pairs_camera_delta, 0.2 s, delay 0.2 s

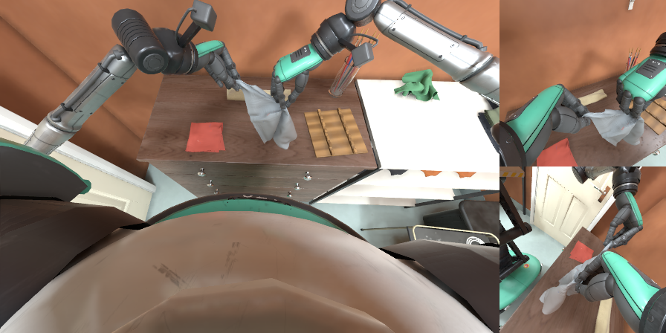R 93 -172 453, 0 47 88, -100 1 0, 0, tips 15 37 125, 21 50 125, 4 48 126, -12 47 122, -27 49 109. L -35 -216 428, 52 34 78, -11 94 -34, 0, tips 15 -37 126, 22 -49 125, 4 -48 126, -12 -47 122, -28 -49 109. Base. Head 6 66. Camera 720, 0 -38 -92

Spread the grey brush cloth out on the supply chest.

R: position x=+3 y=+1 z=-1 rotation rx=+0.0 ry=+0.6 rz=+1.4 thumb thumb_x=+1 thumb_y=+9 thumb_z=-3 index index_x=+0 index_y=-5 index_z=-2 middle middle_x=+0 middle_y=-2 middle_z=-1 ring ring_x=-1 ring_y=+3 ring_z=+1 little little_x=-1 little_y=+2 little_z=+1 | L: position x=+0 y=+0 z=+0 rotation rx=+0.0 ry=+0.1 rz=+0.0 thumb thumb_x=+2 thumb_y=-15 thumb_z=-5 index index_x=-1 index_y=+8 index_z=-3 middle middle_x=+0 middle_y=+4 middle_z=-2 ring ring_x=+0 ring_y=+0 ring_z=+0 little little_x=+0 little_y=+0 little_z=+0 | base forward=+0 left=+0 turn_left=+0.0
